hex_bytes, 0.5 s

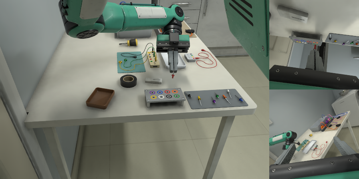R 545 237 764, -78 7 62, 59 38 71, 110. L 130 362 626, -3 58 -82, 100 0 -4, 2. Camera 447, 0 58 81, 100 0 0

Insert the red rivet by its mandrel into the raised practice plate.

80080080080080080000089173283284759D81AFFF
